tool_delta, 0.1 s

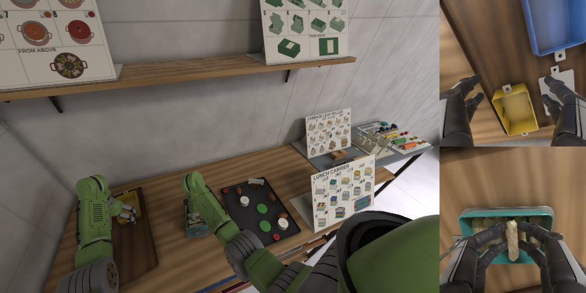R -108 785 407, 0 100 0, 18 0 -98, 15, tips 18 -16 146, 18 15 146, -18 15 146, -18 -16 146. L -451 737 349, 0 100 0, -98 0 -17, 106, tips 18 62 147, 18 -61 147, -18 -61 147, -18 61 147. Base. Camera 1688, 0 65 76, 100 0 0

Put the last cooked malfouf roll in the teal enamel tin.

R500500505500500500485t500504499i500495498m500494498r500505498 L500500500500500500499i500500500m500500500r500500500 B500500500
